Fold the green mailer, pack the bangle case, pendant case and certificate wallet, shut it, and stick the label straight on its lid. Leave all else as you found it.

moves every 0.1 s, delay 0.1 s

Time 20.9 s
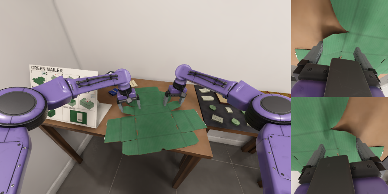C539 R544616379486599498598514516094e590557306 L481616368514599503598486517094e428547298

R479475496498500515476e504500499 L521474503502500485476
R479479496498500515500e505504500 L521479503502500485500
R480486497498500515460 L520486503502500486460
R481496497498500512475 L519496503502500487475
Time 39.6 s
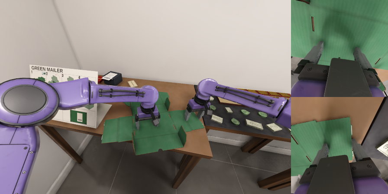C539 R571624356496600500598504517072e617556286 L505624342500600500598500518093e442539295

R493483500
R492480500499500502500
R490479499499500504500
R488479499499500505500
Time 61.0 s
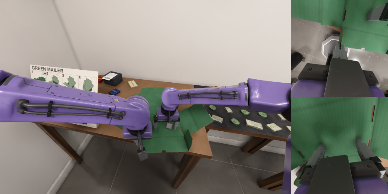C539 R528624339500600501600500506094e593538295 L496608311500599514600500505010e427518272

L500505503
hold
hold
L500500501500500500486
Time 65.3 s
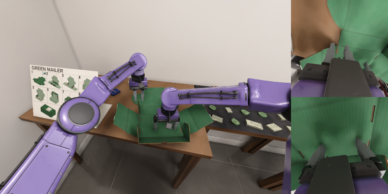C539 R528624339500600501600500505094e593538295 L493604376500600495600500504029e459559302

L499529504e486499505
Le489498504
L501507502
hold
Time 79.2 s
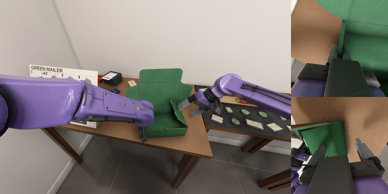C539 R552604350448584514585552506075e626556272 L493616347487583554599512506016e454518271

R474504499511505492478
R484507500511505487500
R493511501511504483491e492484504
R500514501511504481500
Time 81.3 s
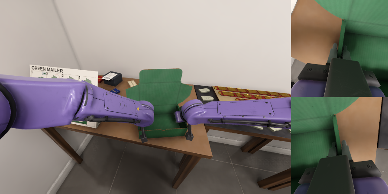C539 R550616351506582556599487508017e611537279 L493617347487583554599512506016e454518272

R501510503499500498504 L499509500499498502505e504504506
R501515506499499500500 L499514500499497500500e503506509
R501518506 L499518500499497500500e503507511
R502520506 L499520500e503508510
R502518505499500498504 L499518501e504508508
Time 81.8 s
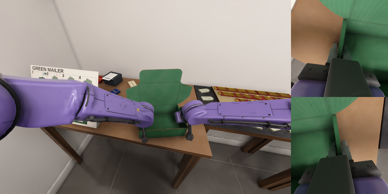C539 R550618352504582556599490509018e613539280 L493618347487583554599510508017e454519274

R502517504499500498507 L499516502499499502507e506507506
L499515502
R502514505
hold
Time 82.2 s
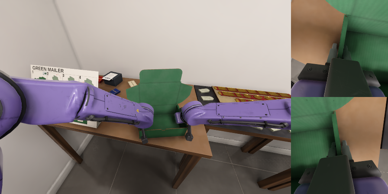C539 R551620352504584555599489509018e612539281 L493620347487584553599510508018e453520277

hold
R501510505 L500508503
R501507505 L500505503
R501506505
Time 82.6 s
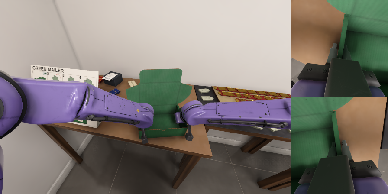C539 R551620352504584555599489509018e612539281 L493620347487584553599510508018e453520277

L500504503
hold
hold
R501500505502500500510 L500499503501499501510
R500492505501500501500 L501491503501499500500
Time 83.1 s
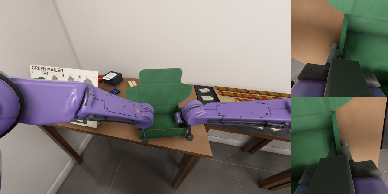C539 R551620351504584554599489509018e612539280 L493620347487584552599510508020e452520276

R499476505500500504500 L502475503500499496500
R498462502497501507500e511499484 L503461501498500492500e468491493
R498461497490501506500 L503461497492500492500e460497502
R498471494484501503500 L502471495485500493500
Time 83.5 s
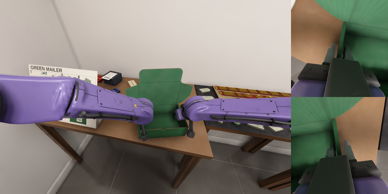C539 R550611351500585552599495509028e614538274 L493611346491585551599505509028e443517272

R498482495479500501500 L502482496480499495500
R498486496478500500500 L502486496477499496500
R498485494477500500500 L502486494477499497500
R498485493479500500496 L503486493479500497496
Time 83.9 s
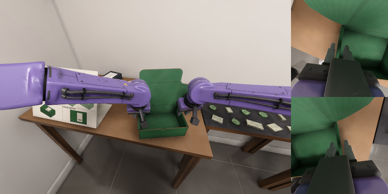C539 R550605349499594534600498509028e612536276 L494604345496594533600501509028e437520277

R498492495485500501500 L502493495485500497500
R499502498 L501502498
R500506499 L500506499
hold
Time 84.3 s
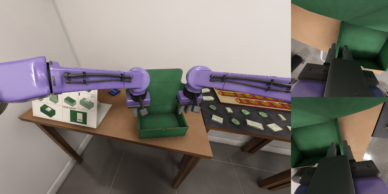C539 R549602348499599514600500509024e607534279 L495602343499599514600500509024e435524282

hold
hold
R500500500500500500476 L500500501500500500476
hold
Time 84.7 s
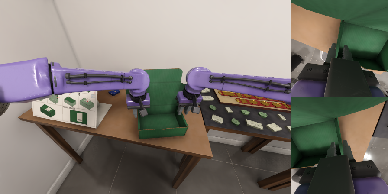C539 R549602348498599514600500509024e607534280 L495602343499599514600500509024e435524282

L500500500
hold
R500501500 L499502500
R500507500 L500507500
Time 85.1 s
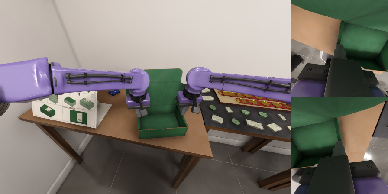C539 R549602348498599514600500509000e607534280 L495602343499599514600500509000e435525282

R500514500e502506505 L500513500e499505505
R500517500e502507506 L500516500e499505506
R500515500 L500515500e499505505
R500516500 L500515500
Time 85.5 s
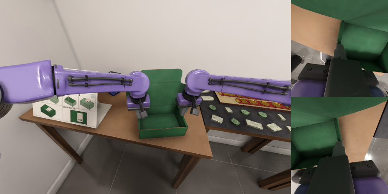C539 R549605349498599515600500509000e607535281 L495605344499599514600499509000e435526284

hold
hold
R500514500 L500512500
R500504500 L500502500
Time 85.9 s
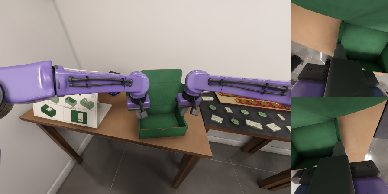C539 R549605349499599516600500509000e608535282 L495605344500599515600499509000e435526285

R500494500 L500492500
R500491500 L500490500
R500491500500500500500 L500490500
hold
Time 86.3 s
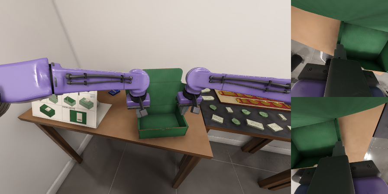C539 R549602348499599514600500509000e607534280 L495602343499599513600500509000e435525282

hold
hold
hold
R500498499 L500498500
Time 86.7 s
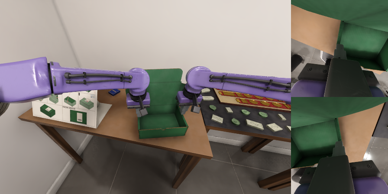C539 R549602348499599514600500509000e607534279 L495602343499599513600500509000e435524282

R500494499e501495501 L500494500e499494501
R500488500e501489501 L500488500e499488501
R500483500e501482501 L500483500e499482501
R500478500e500478501 L500478499e499478500
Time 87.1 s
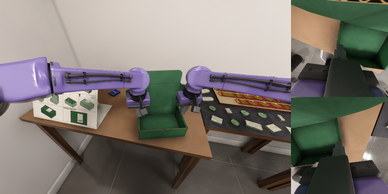C539 R549602348499599514600500509000e607535280 L495602343499599513600500509000e434525282

R500473500e500475500 L500473499e499475500
R500469500e499472499 L500469500e500473499
R500469500e499472499 L500469500e500473499
R500472500e499473499 L500472500e500473499
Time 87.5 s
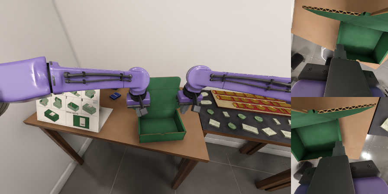C539 R549601348499599514600500509000e607534279 L495600343499599514600500509000e434524282

R500474500e500474500 L500474500e500474500
R500475500e500474500 L500475500e500474500
R500474500e500474500 L500474500e500474500
R500474499e500474500 L500474500e500474500
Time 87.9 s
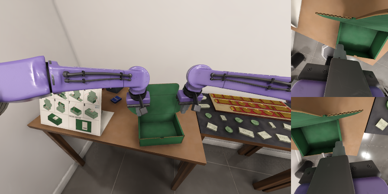C539 R549600348499599514600500509000e607534279 L495600343499599513600500509000e434524282

R500474499e500474500 L500474500e500474500
R500474500e500474500 L500474500e500474500
R500475500e500475501 L500475500e500474500
R500474500e500474500 L500474500e500474500
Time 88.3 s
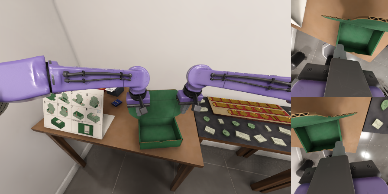C539 R549600348499599514600500509000e607534279 L495600343499599514600500509000e434524282

R500475500e500474500 L500475500e500474500
R500474500e500474500 L500474500e500474500
R500475500e500475501 L500475499e500474500
R500474500e500474500 L500474500e500474500
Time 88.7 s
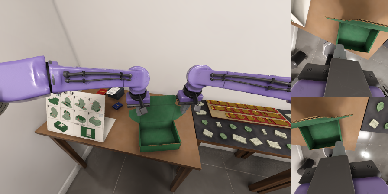C539 R549600348499599514600500509000e607535279 L495600343499599514600500509000e434526282

R500474500e500474500 L500474500e500474500
R500474500e500474500 L500474500e500474500
R500475500e500474500 L500475499e500474500
R500475500e500474500 L500475500e500474500
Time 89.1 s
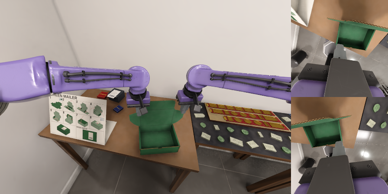C539 R549600348499599514600500509000e607534279 L495600343499599513600500509000e434524282

R500474500e500474500 L500475500e500474500
R499474499e500474500 L500474500e500474500
R499473499e500474500 L499474500e500474500
R500474499e500474500 L499474500e499474500
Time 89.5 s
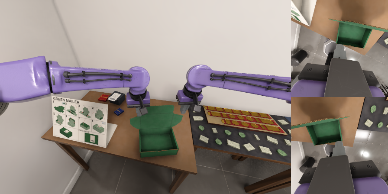C539 R549601348499599514600500509000e607534279 L495600343499599513600500509000e434524282

R500476500e500475501 L499476500e500475501
R500481500e501477502 L500480500e500476502
R500486500e501482502 L500486500e500482502
R500492500 L500492500
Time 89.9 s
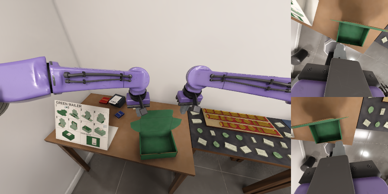C539 R549602348499599514600500509000e607534280 L495602343499599514600500509000e434525282

hold
hold
hold
hold
R500499500 B502500503
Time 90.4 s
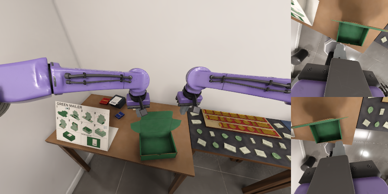C539 R549602348499599514600500509000e607534280 L495602343499599513600500509000e434525282

B507500514
B515500530
R498500503 B522501547
R496501505 L496502504 B528502560
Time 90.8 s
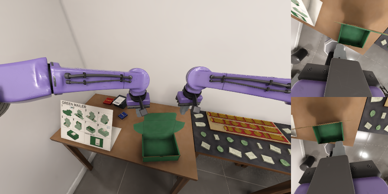C539 R549602348498599515600500509000e606534281 L494601343499599514600500509000e433525284

B533502568
B536502571
B536502573
B534502572
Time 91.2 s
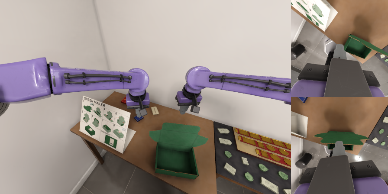C539 R549602348499599514600500509000e607534279 L494602343499599513600500509000e434525282

B531502565
B526502554
B519501540
B512501523
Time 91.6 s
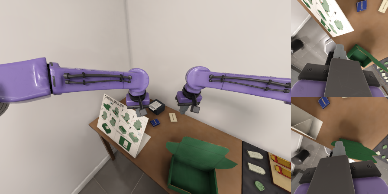C539 R549602348499599514600500509000e608534276 L494602343499599513600500509000e435525281

R503498496 L503498496 B506501508
B510500497
R503499497 L503498498 B521500490
B536500485
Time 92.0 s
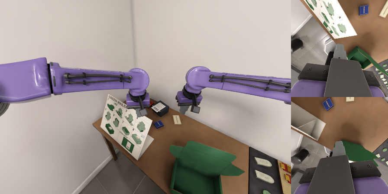C539 R549601349499599515600500509000e607534282 L495601344499599514600500509000e434525285

B548500480
L499504509 B557499475
B563499472
B565498472
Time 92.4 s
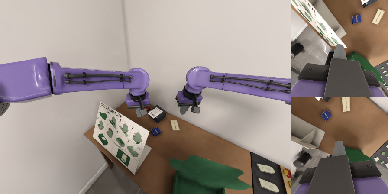C539 R550602348499599514600500509000e608534279 L495602343499599513600499509000e435525281

R502499497 B563498473
B558499475
B550499481
B540499484
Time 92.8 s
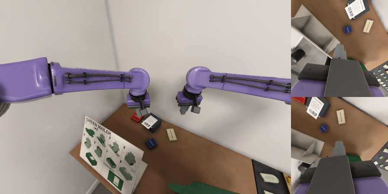C539 R549602348499599514600500509000e606534277 L495602343499599513600500509000e434525279

L499499497 B528500488
B514500495
B503500493
B500500484
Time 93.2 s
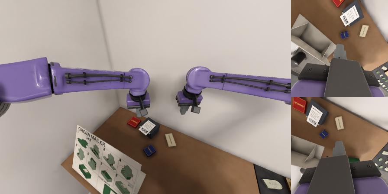C540 R549602347499599514600500509000e607534278 L495602343499599513600500509000e434525281

B502500470
B505500456
R503502504 L502502504 B506500444
L503501503 B507499435
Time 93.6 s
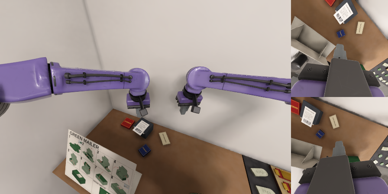C539 R550602348499599514600500509000e608534280 L495602343499599514600499509000e435525282

B507499427
L502498497501501500500 B507499423
B507499422
R500499499500501500500 B508499424
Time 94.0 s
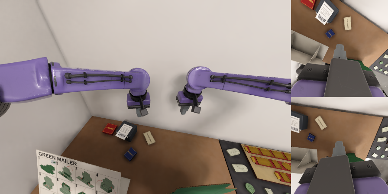C539 R550602348499599514600500509000e605534282 L495602343499599514600500509000e433525280

B508499428
B507499435
B505500445
B504500457
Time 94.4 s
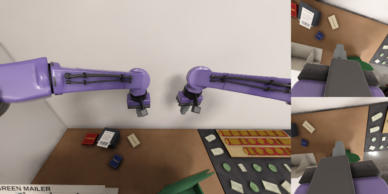C539 R550602347499599514600500508000e607534279 L495602343499599514600500508000e434525282

R498499498 L499499498 B503500470
B502500484
R496500501500499500500 L496500500500499500500
hold
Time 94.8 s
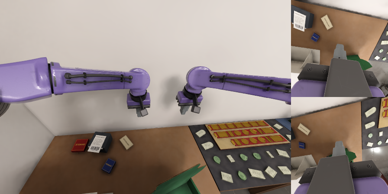C539 R549602348499599514600500508000e607534280 L495602343499599514600500508000e434525282

L498500500
hold
hold
hold
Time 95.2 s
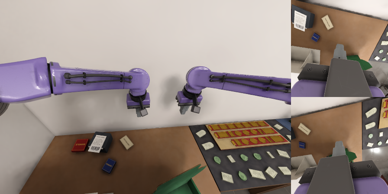C539 R549602348498599514600500509000e607534280 L495602343499599514600500509000e434525282

hold
hold
hold
hold
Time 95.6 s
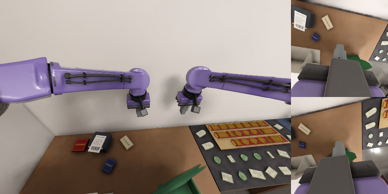C539 R549602348498599514600500509000e607534280 L495602343499599514600500509000e435525282

L497502500
L480511501
L459522502499500500515
L443529503499499500500e460508498
L438533502498499499532
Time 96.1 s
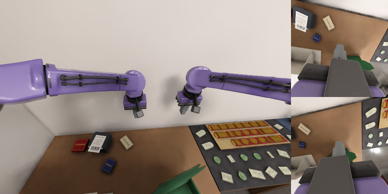C539 R549602348498599514600500509000e606534280 L489605343499599514600500509000e430525282

L439534502498498499500
L440535502497499500518
L442535502497498501500e464517497
L442535502497499501517e464520497
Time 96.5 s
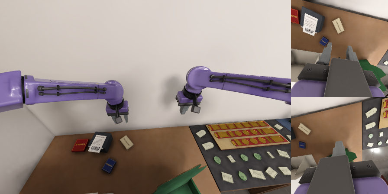C539 R549602348498599514600500509000e607534280 L468617344500599512599499511050e417529281

L441535502498498500500e465521496
L440535502498498500517e467521495
L440535502498498500500
L441535502498499500510
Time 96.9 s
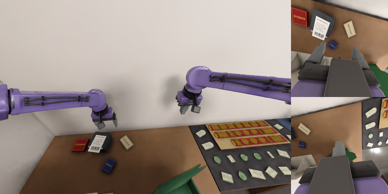C539 R549602348498599514600500509000e607534280 L447629345500600508599499513084e404536279

L441535502497499500500
L441534502497499500500e475525494
L440534503498498500500e476527494
L440534502498498500500e478528495
